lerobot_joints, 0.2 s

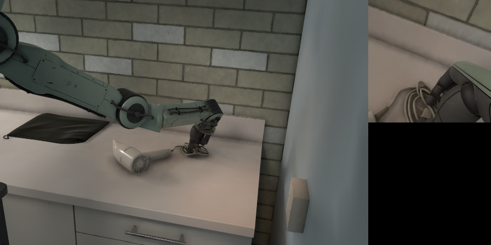R joints 38 51 33 38 -64 -40, 742 -328 24, 2 31 -95, 100 -5 1, 14, tips 21 32 148, 21 78 148, 8 52 90, -13 48 80. Torso joints 671. Camera -589 -576 671, 91 19 -37, 23 -97 4
{"j1.pos": 37.6, "j2.pos": 51.0, "j3.pos": 32.8, "j4.pos": 37.6, "j5.pos": -64.0, "j6.pos": -39.7, "grip.pos": 12, "thumb_x.pos": 20.8, "thumb_y.pos": 32.0, "thumb_z.pos": 147.8, "index_x.pos": 21.1, "index_y.pos": 77.6, "index_z.pos": 148.4, "middle_x.pos": 8.1, "middle_y.pos": 52.1, "middle_z.pos": 89.9, "ring_x.pos": -13.1, "ring_y.pos": 48.3, "ring_z.pos": 79.9, "t1.pos": 670.9}

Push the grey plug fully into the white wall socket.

{"j1.pos": 37.9, "j2.pos": 52.3, "j3.pos": 28.6, "j4.pos": 38.8, "j5.pos": -62.0, "j6.pos": -40.6, "grip.pos": 26, "thumb_x.pos": 18.8, "thumb_y.pos": 22.0, "thumb_z.pos": 148.8, "index_x.pos": 18.1, "index_y.pos": 91.6, "index_z.pos": 150.4, "middle_x.pos": 8.1, "middle_y.pos": 52.1, "middle_z.pos": 90.0, "ring_x.pos": -13.1, "ring_y.pos": 48.3, "ring_z.pos": 80.1, "t1.pos": 670.5}
